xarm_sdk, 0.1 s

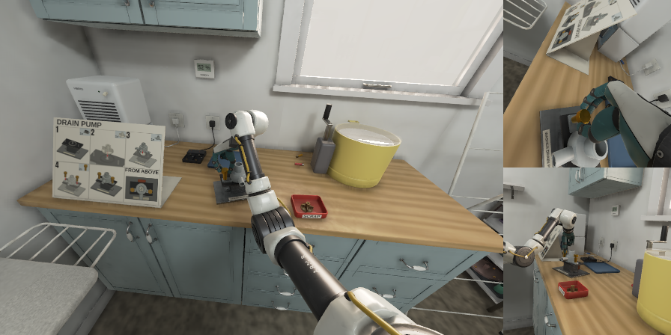R 637 -274 125, 0 -2 -100, 81 59 -1, 24, tips 15 26 124, 24 65 125, 7 65 125, -10 40 66, -21 39 60. Base. Head -32 28. Camera 121 -52 504, 69 -46 -55, -53 -85 5
arm.set_servo_cartesian([637.0, -273.6, 124.6, -179.3, 0.6, 126.2])
arm.set_gripper_position(209)
arm.move_thumb(15.0, 26.3, 124.5)
arm.move_index(24.2, 65.2, 125.2)
arm.move_middle(6.5, 64.6, 125.0)
arm.move_ring(-9.6, 40.0, 65.7)
arm.move_little(-21.3, 38.8, 59.6)
base.move(0.0, 0.0, 0.0)
head.move(-31.9, 28.3)

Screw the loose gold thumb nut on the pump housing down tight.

arm.set_servo_cartesian([637.1, -273.6, 125.4, -180.3, 0.3, 143.7])
arm.set_gripper_position(193)
arm.move_thumb(15.0, 28.3, 124.5)
arm.move_index(23.2, 65.2, 125.2)
arm.move_middle(5.5, 64.6, 125.0)
arm.move_ring(-9.6, 40.1, 65.9)
arm.move_little(-21.1, 38.8, 59.8)
